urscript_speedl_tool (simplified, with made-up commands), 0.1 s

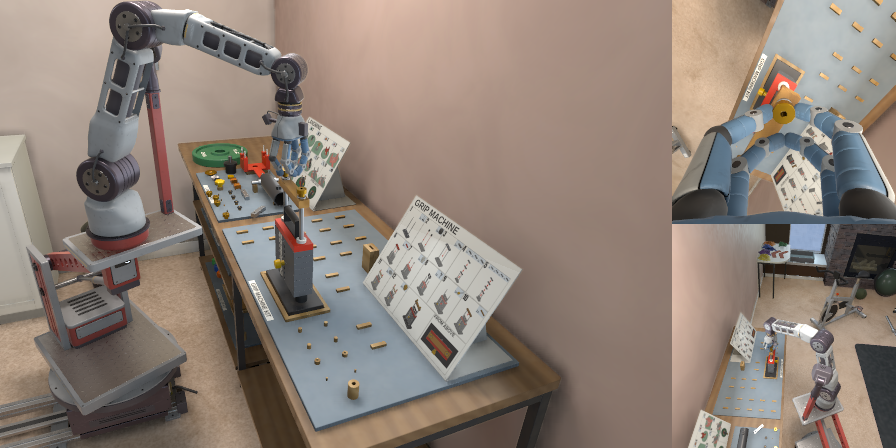R -103 438 1192, 0 100 0, 58 0 81, 20, tips 18 -18 146, 18 18 147, -18 6 142, -18 -5 142. Base. Camera 798, 2 44 90, 100 -4 0

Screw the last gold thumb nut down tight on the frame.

speedl(in_tool([0.005, -0.036, 0.000, 0.00, 0.00, 2.20]), a=5)
rq_move(245)
set_thumb([0.000, 0.000, 0.000])
set_index([0.000, 0.000, 0.000])
set_middle([0.000, 0.000, 0.000])
set_ring([0.000, 0.000, 0.000])
set_base([0.000, 0.000, 0.00])
